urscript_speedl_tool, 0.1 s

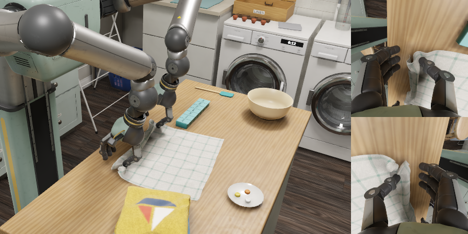R -130 675 918, -31 94 13, -86 -34 38, 39, tips 0 -29 145, 23 28 147, 0 28 147, -23 28 147. L -42 674 1145, -32 94 12, 88 35 -32, 39, tips 0 30 145, 23 -28 147, 0 -28 147, -23 -28 147. Base. Camera 708, 3 50 87, 100 -6 0

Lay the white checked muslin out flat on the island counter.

speedl(in_tool([0.007, 0.015, -0.070, 0.00, 0.00, 0.00]), a=5) # right
rq_move(175) # right
set_thumb([0.000, 0.000, 0.000]) # right
set_index([0.000, 0.000, 0.000]) # right
set_middle([0.000, 0.000, 0.000]) # right
set_ring([0.000, 0.000, 0.000]) # right
speedl(in_tool([0.003, -0.016, -0.070, 0.00, 0.00, 0.00]), a=5) # left
rq_move(175) # left
set_thumb([0.000, 0.000, 0.000]) # left
set_index([0.000, 0.000, 0.000]) # left
set_middle([0.000, 0.000, 0.000]) # left
set_ring([0.000, 0.000, 0.000]) # left
set_base([0.000, 0.000, 0.00])
